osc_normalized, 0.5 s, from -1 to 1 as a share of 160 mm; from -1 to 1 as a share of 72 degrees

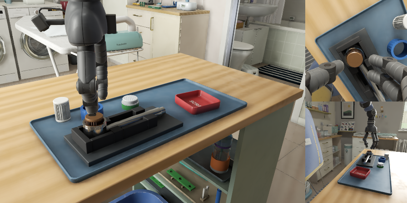R 573 173 114, 2 -3 -100, 69 -73 3, 42, tips 0 -33 176, 15 32 178, -15 32 178. Camera 208 477 321, 54 -73 -42, -80 -60 2

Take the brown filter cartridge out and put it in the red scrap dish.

[-0.009, 0.022, -0.027, 0.001, 0.001, 0.009, 0.44, 0.000, 0.000, 0.000, 0.000, 0.000, 0.000, 0.000, 0.000, 0.000]
